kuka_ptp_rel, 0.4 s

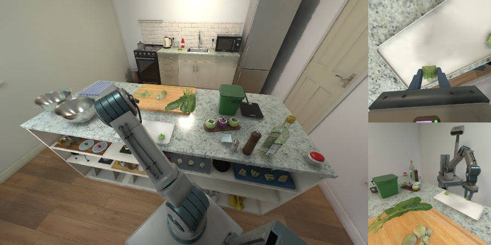R joints -7 45 -25 75 19 65 59, 668 -83 72, 0 -1 -100, -98 -20 0, 35. Torso joints 530. Base. Head -45 42. Camera -17 92 638, 53 -52 -67, -70 -71 0

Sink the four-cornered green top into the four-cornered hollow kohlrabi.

PTP_REL {A1 5.85, A2 -7.00, A3 -1.25, A4 11.36, A5 -0.98, A6 -4.50, A7 -8.84}
GRIP(34.6)
